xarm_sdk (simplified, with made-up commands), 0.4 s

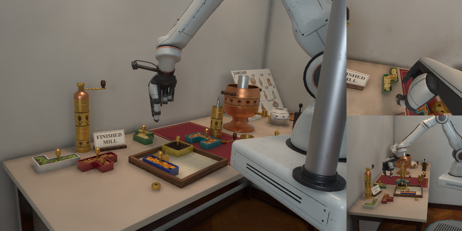R 641 231 125, 0 0 -100, 98 -21 0, 24, tips 22 35 177, 22 99 178, 9 61 101, -14 57 90, -30 56 83. Camera -393 597 407, 89 -38 -25, -38 -92 4
arm.set_servo_cartesian([640.9, 230.6, 125.0, 179.9, -0.1, 77.9])
arm.set_gripper_position(149)
arm.move_thumb(21.7, 34.5, 176.6)
arm.move_index(21.7, 98.9, 178.5)
arm.move_middle(8.8, 60.5, 100.6)
arm.move_ring(-13.8, 56.8, 90.3)
arm.move_little(-30.3, 55.6, 83.5)

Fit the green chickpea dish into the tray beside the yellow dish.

arm.set_servo_cartesian([710.7, 257.4, 84.7, 179.9, -0.2, 79.3])
arm.set_gripper_position(151)
arm.move_thumb(21.8, 34.2, 176.7)
arm.move_index(21.5, 98.4, 178.4)
arm.move_middle(9.0, 61.0, 104.8)
arm.move_ring(-13.8, 57.5, 93.4)
arm.move_little(-29.5, 56.0, 84.2)
